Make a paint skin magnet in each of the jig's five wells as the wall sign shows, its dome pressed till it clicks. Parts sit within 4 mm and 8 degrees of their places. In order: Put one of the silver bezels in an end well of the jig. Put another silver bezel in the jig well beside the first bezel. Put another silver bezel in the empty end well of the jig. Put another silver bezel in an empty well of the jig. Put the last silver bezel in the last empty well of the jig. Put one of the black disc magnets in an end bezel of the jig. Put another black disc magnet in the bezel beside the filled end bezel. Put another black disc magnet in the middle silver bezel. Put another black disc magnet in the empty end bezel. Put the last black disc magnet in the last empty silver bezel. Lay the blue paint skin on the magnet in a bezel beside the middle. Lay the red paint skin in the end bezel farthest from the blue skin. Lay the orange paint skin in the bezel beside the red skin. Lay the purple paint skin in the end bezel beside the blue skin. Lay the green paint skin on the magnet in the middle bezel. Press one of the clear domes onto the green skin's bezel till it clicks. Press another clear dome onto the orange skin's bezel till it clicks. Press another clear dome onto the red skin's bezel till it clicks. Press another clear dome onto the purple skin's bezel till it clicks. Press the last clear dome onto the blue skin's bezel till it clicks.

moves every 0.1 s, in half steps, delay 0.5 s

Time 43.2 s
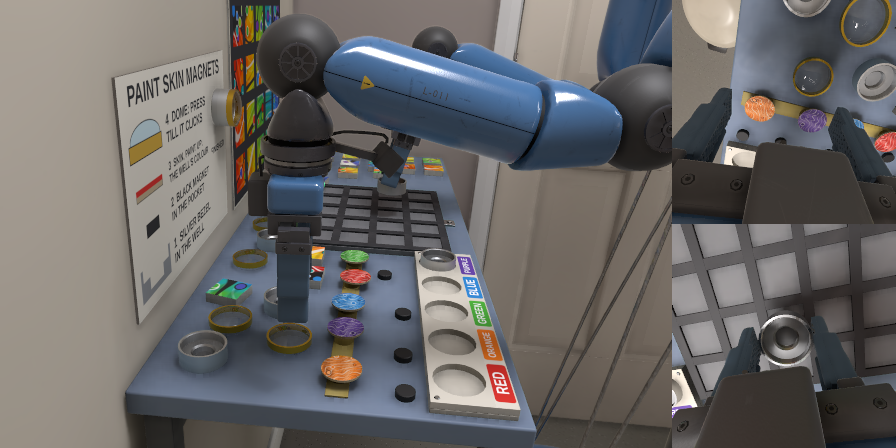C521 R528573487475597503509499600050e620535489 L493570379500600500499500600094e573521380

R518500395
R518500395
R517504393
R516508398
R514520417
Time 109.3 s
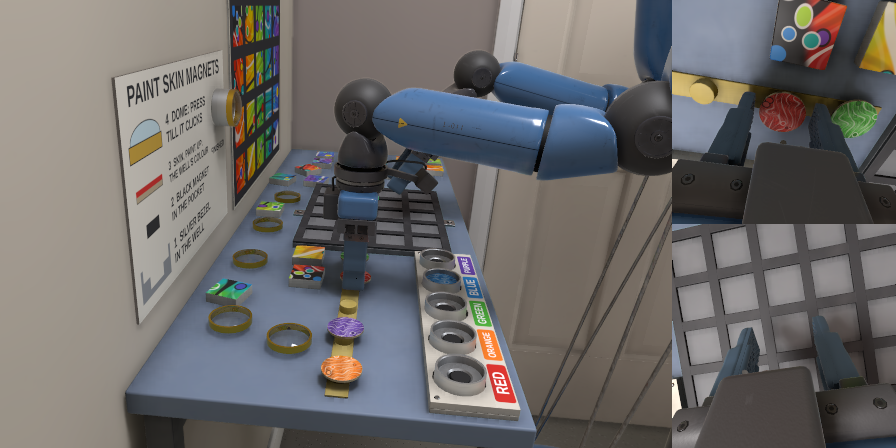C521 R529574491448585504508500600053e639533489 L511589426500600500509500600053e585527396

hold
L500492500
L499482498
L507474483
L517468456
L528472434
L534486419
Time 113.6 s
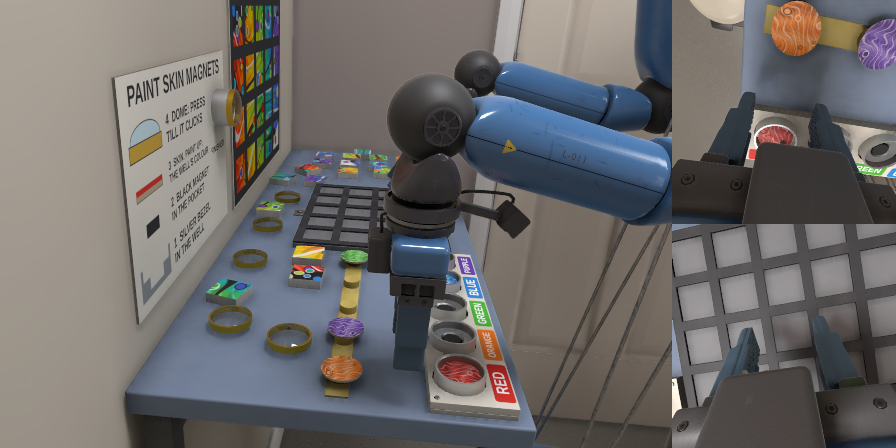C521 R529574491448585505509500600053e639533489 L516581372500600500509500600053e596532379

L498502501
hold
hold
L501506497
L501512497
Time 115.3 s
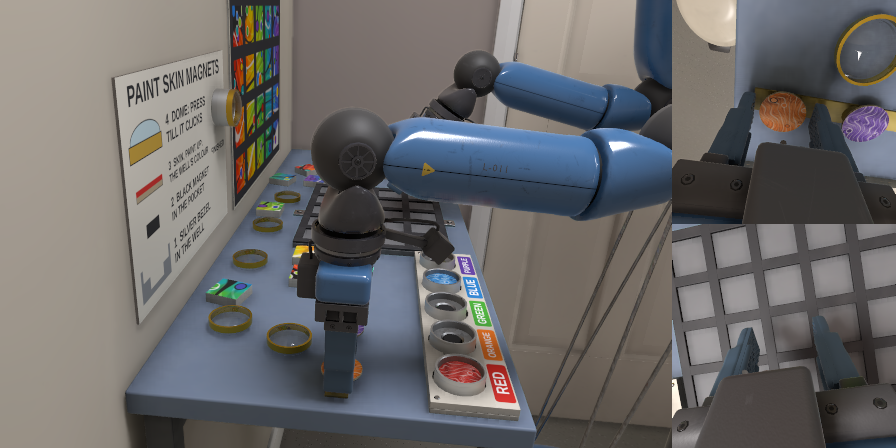C521 R529574491448585504508500600053e639533489 L506589373500600500509500600053e586528379

L510472505
L538468519
L566472535
L585482545
L592494547
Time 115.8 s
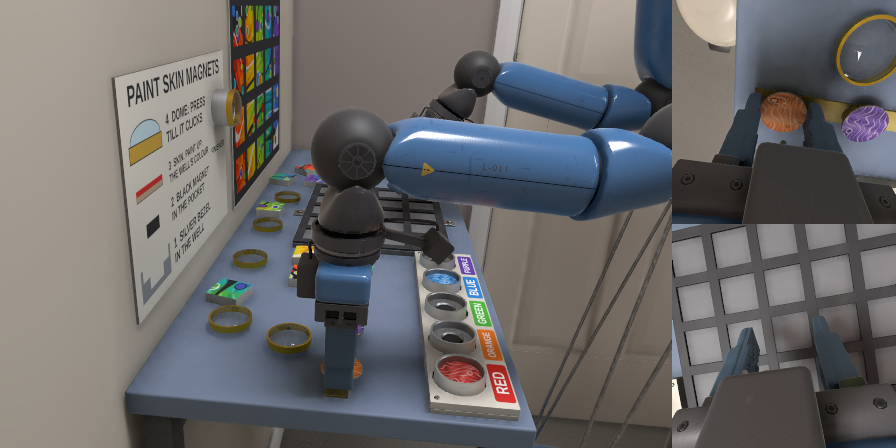C521 R529574491448585504508500600053e639533489 L506588373500600500509500600042e586528379

L584500542
L568502534
L546504525
L526506515
L511504507
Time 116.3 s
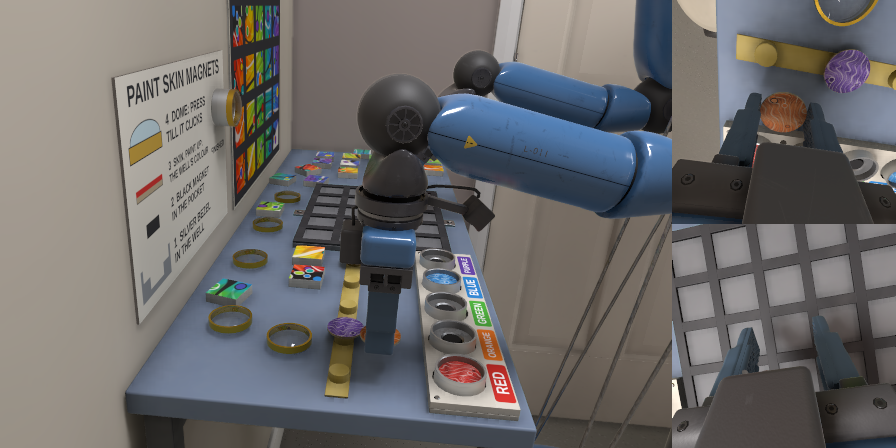C521 R529574491448585504508500600053e639533489 L521581381499600500509500600042e603534382

hold
hold
hold
L508500499
L515502499
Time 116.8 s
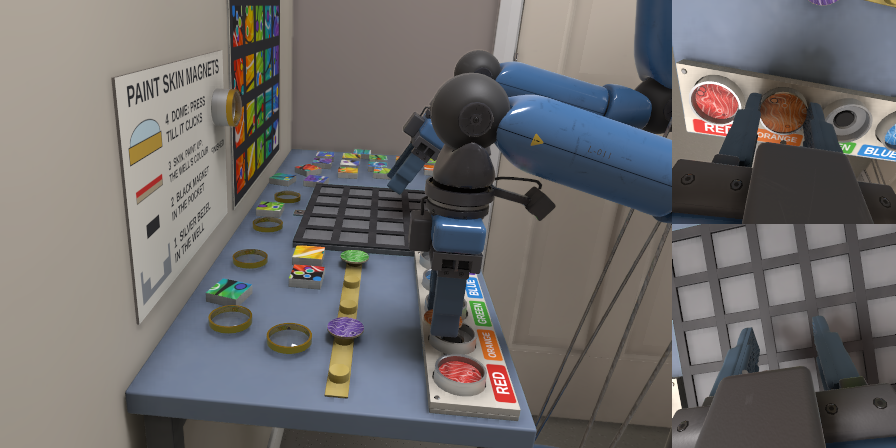C521 R529574491448585504508500600053e639533489 L535582388500600500509500600042e614535382

L515508499
L511514501
L504512501
L500508500500500500507
hold
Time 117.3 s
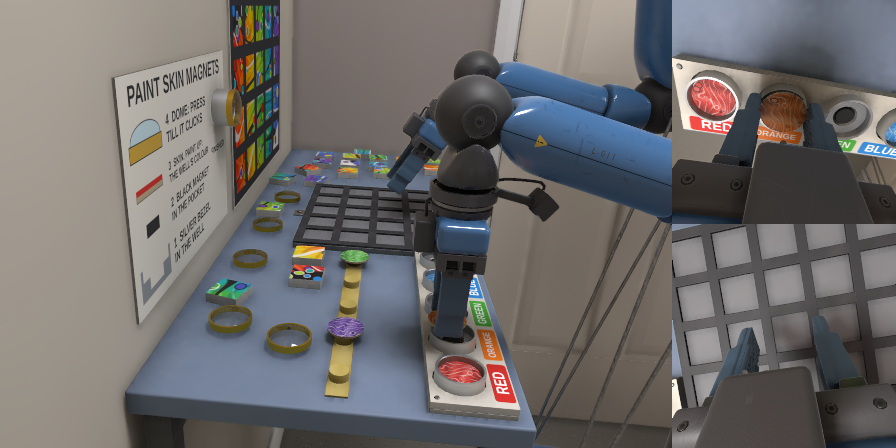C521 R529574491448585504508500600053e639533489 L536582388500600500509500600042e615535382

hold
hold
hold
hold
hold
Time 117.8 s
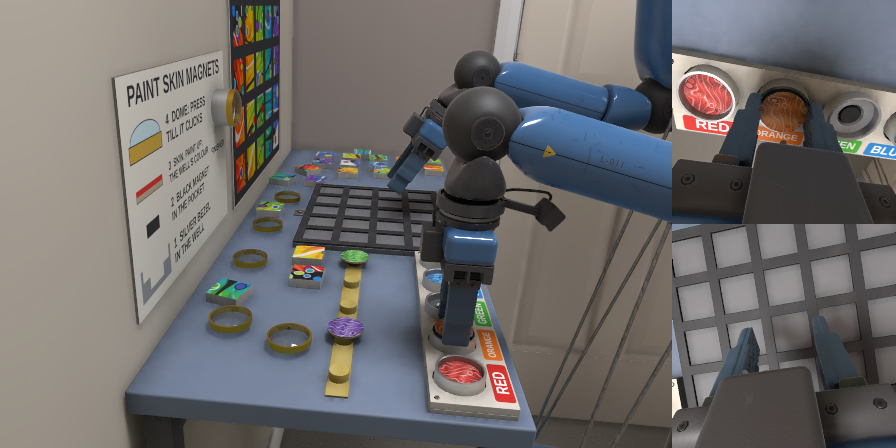C521 R529574491448585504508500600053e639533489 L537585388500600500509500600042e617535382

hold
L500486500
L494472500500500500504
L462476506
L426490512
L404496515
L399500515
L411506513
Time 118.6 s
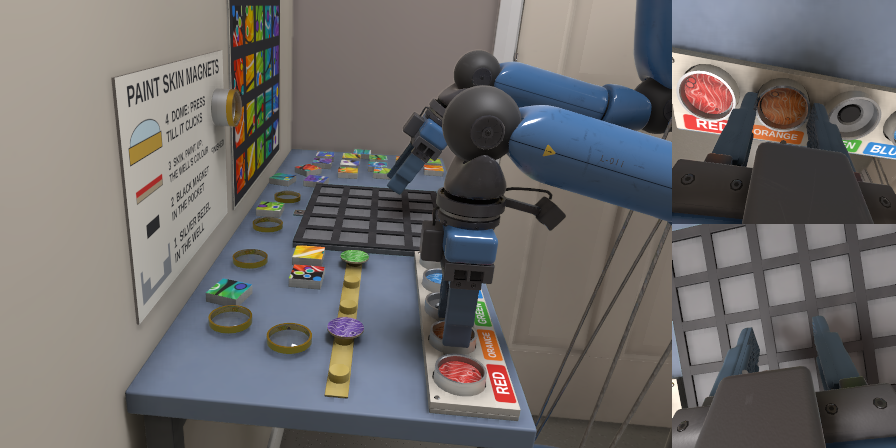C521 R529574491448585504508500600053e639533489 L537583388500600500509500600049e616535382

L429512509
L458516506
L482516504
L496510501
hold
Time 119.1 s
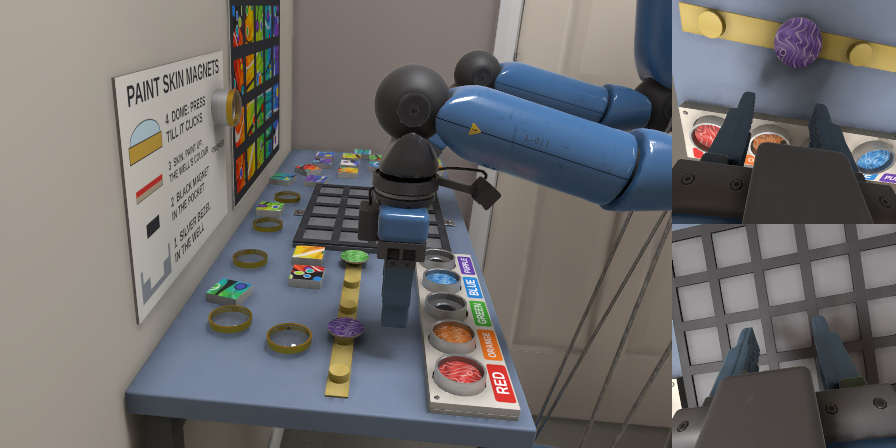C521 R529574491448585505509500600053e639533489 L515581391500600500509500600053e592531384

hold
hold
L500506500
L500514500
L500516500
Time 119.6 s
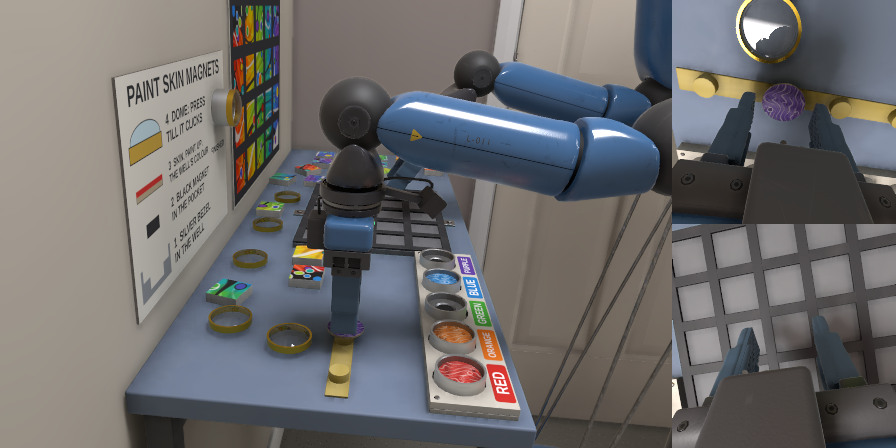C521 R529574491448585504508500600053e639533489 L507585392500600500509500600053e587529385

L500514500
L500510500
L500506500
hold
hold
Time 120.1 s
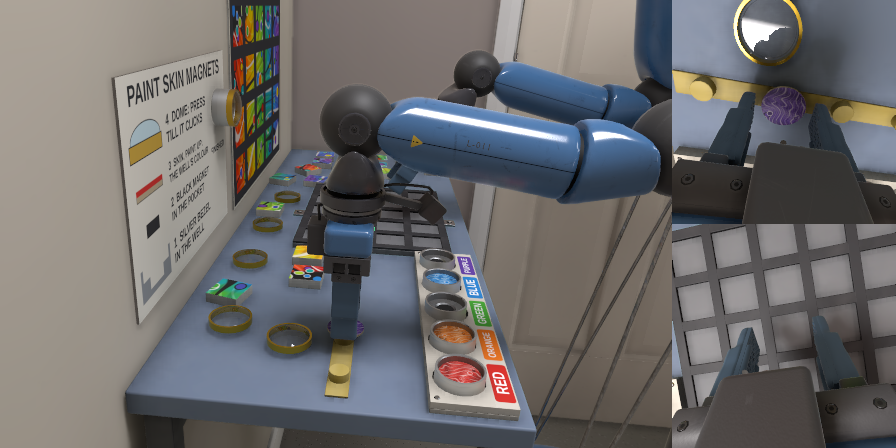C521 R529574491448585504508500600053e639533489 L507587392500600500509500600053e587529385

L500500500500500500487
hold
hold
hold
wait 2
L502496499
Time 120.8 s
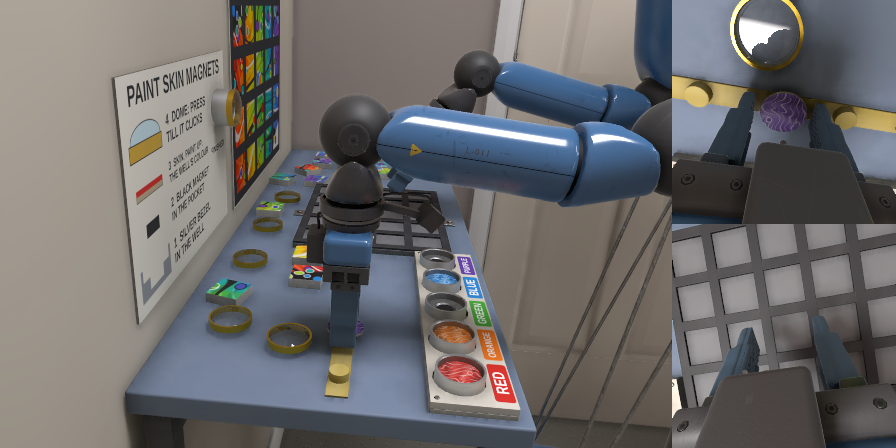C521 R529574491448585504508500600053e639533489 L507589392500600500509500600053e587529385

L503484501
L507472508
L525468536
L542470564
L553482582
L559494588
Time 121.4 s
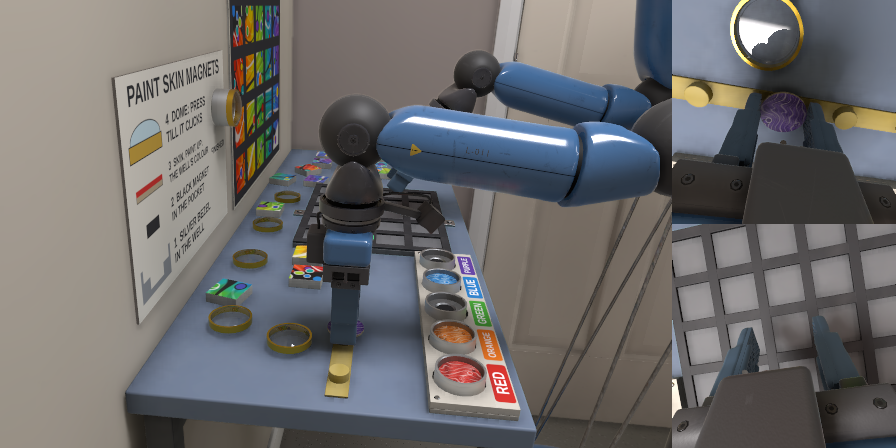C521 R529574491448585504508500600053e639533489 L507588392500600500509500600042e587529385

L560500590
L560500590
L560500590
L558500586
L551502576
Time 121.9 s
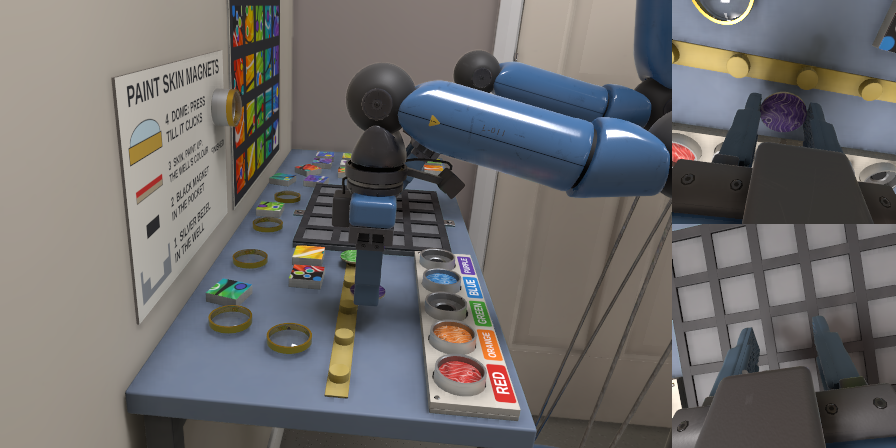C521 R529574491448585505509500600053e639533489 L517581407500600500509500600042e595531389

L542502562
L529502543
L517502526
L506502511
hold
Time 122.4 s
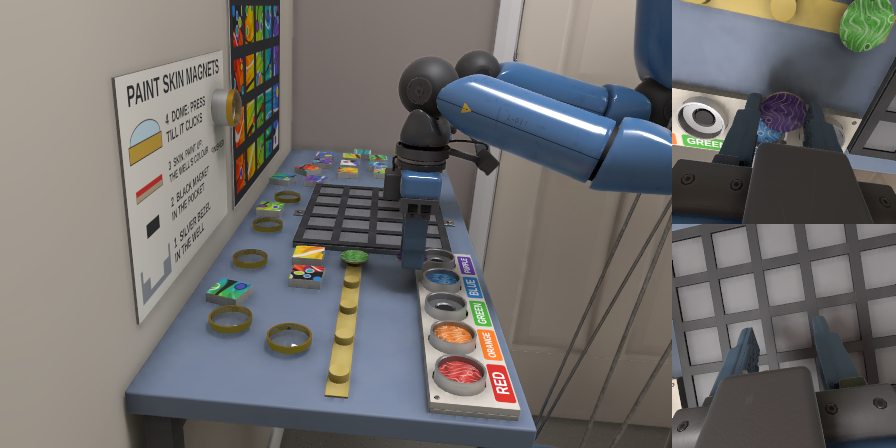C521 R529574491448585505509500600053e639533489 L533582432500600499509501600042e603533393

hold
hold
L508500499
L515502499
L515508499
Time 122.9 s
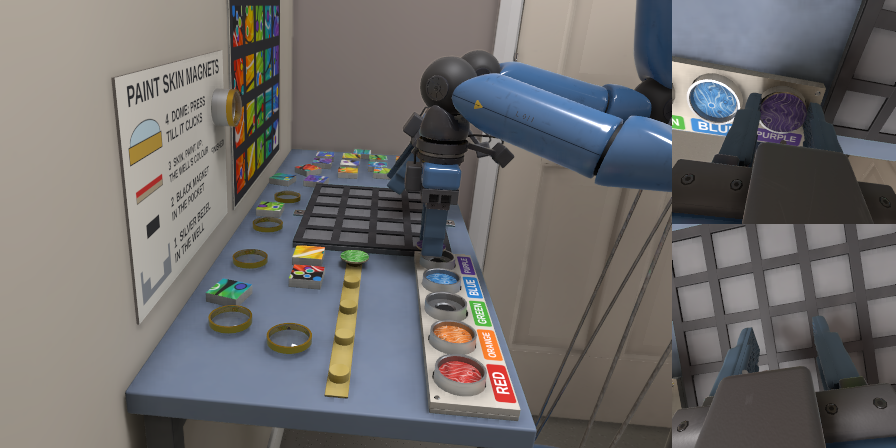C521 R529574491448585504508500600053e639533489 L539582440500600500509500600042e604533394

L510512499
L506512498
L502508499500500500507
hold
hold
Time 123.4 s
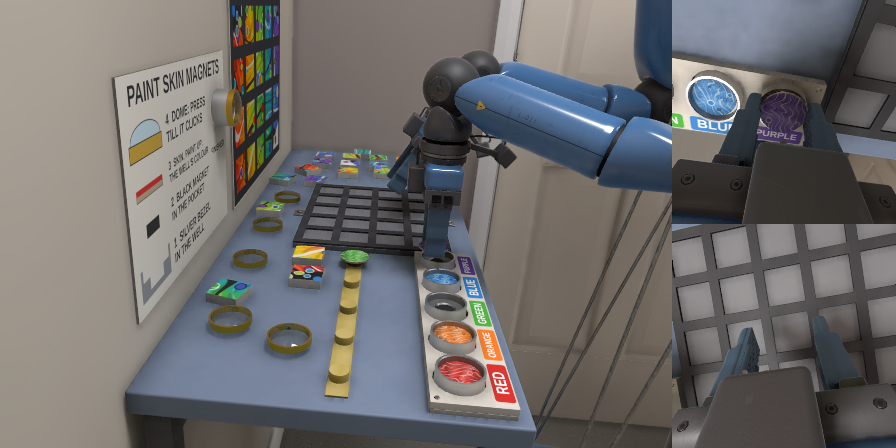C521 R529574491448585504508500600053e639533489 L541583440500600500509500600042e605533393

hold
hold
hold
L500486500
L494472500500500500504
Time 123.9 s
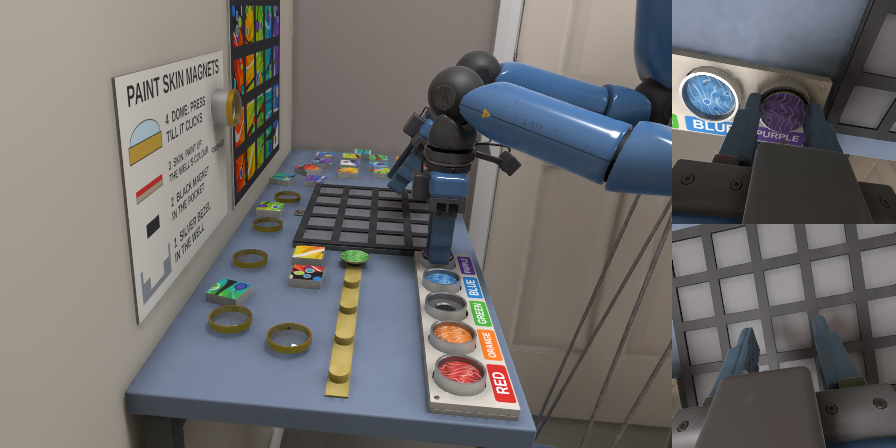C521 R529574491448585504508500600053e639533489 L542585440500600500509500600048e606533393

L460476505
L424488506
L403498507
L399502508
L412506508
L430512506
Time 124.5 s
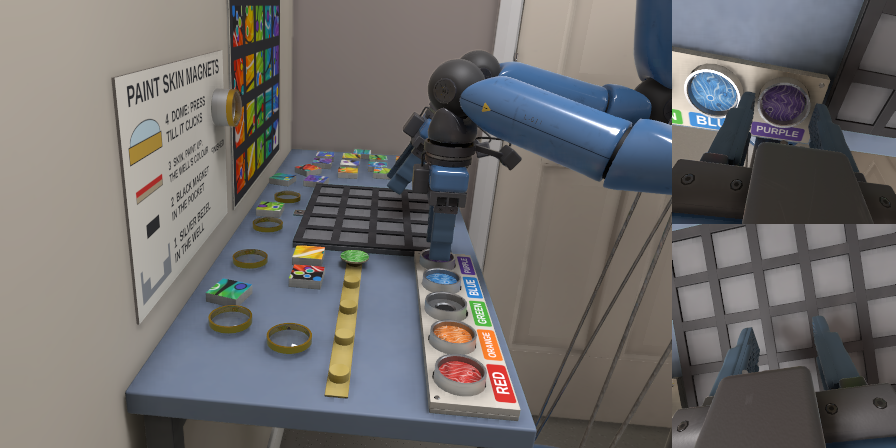C521 R529574491448585504508500600053e639533489 L540581440500600500509500600053e603533394

L457516504
L482514502
L496508499
L498502501
hold
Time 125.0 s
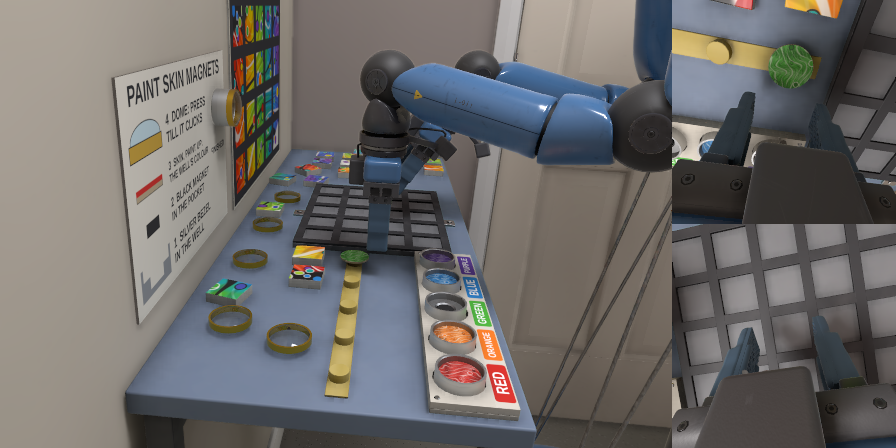C521 R529574491448585504509500600053e639533489 L515582442501600500509500600053e583524403

hold
L500506500
L501514502
L501516502
L500514500
